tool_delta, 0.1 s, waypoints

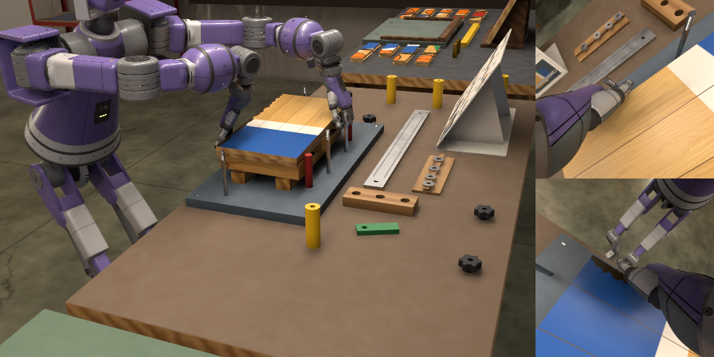R -87 620 1551, 43 87 -22, -79 49 38, 0, tips 63 96 79, 23 76 102, 4 73 105, -13 73 103. L 129 620 1701, -45 87 21, -78 -49 38, 0, tips 64 -96 79, 23 -75 102, 5 -72 104, -13 -72 103. Base. Camera 716, -2 42 91, 100 5 0

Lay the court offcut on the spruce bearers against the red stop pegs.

R499502503499500500500t500500500i500497498m500499499r500497498 L500497502501500500500t499500500i500504498m500501499r500502498 B500500500
